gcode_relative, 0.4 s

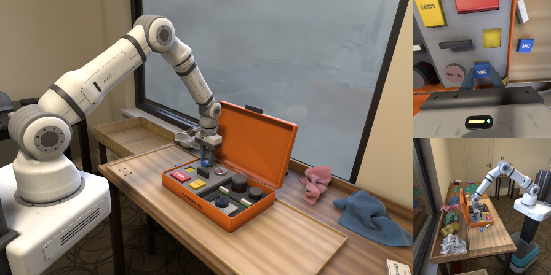R 602 -229 87, 0 0 -100, 41 91 0, 35. Camera -399 -601 645, 86 33 -39, 37 -93 5

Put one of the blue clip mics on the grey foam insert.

G91 G1 X0.1 Y0.1 Z-8.4 A0.0 B0.0 C0.0 S0.5
